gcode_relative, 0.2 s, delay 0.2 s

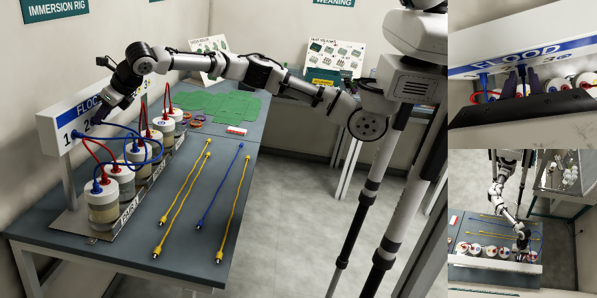R 988 196 273, 58 1 -81, 2 -100 0, 24. Camera 484 960 668, 16 -86 -48, -97 -22 8

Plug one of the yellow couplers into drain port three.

G91 G1 X-41.9 Y-3.8 Z20.0 A1.0 B1.6 C-4.9 S23.6
